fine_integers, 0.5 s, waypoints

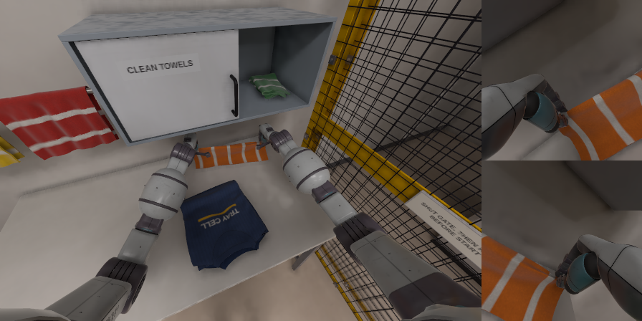R 902 -126 123, 43 7 -90, 89 16 43, 0, tips 19 46 153, 30 63 155, 5 63 154. L 823 251 126, 43 8 -90, -88 -16 -44, 0, tips 21 -45 154, 30 -67 156, 4 -63 156. Base. Head 0 46. Camera 117 -1 764, 69 0 -72, 0 -100 0
90246,-12552,12338,17989,21583,4907,0,1892,4574,15331,2975,6314,15508,496,6343,15381,82320,25071,12557,-21252,17675,-4103,0,2108,-4533,15398,2964,-6691,15573,444,-6306,15569,0,0,0,-17,8037

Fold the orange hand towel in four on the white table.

85752,-15792,14919,18915,18769,5652,0,2531,7945,13916,2846,3888,14382,681,5428,14932,85684,22626,15142,-18805,18953,-5830,0,2588,-8142,13858,2890,-4191,14475,677,-4969,14847,-2,-6,-2,-18,8041
